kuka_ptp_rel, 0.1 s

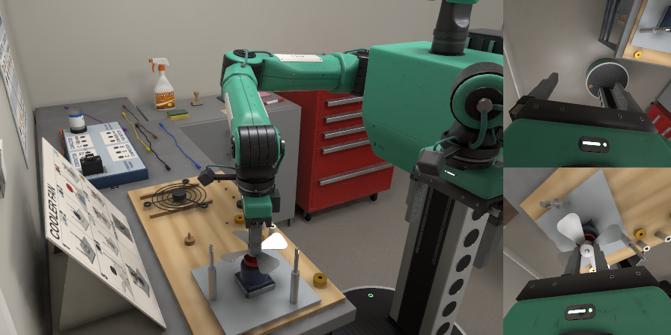R joints 96 3 -99 76 -82 83 -88, 609 90 126, 0 0 -100, -36 -93 0, 25. L joints 112 73 -91 123 106 -103 52, 436 356 264, 0 0 -100, 0 -100 0, 110. Torso joints 626. Base. Camera 903 650 605, -41 -80 -44, -89 45 1

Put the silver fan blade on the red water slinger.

R: PTP_REL {A1 -0.19, A2 -0.03, A3 -0.11, A4 -0.05, A5 -0.14, A6 -0.16, A7 -0.01}
R: GRIP(0.2)
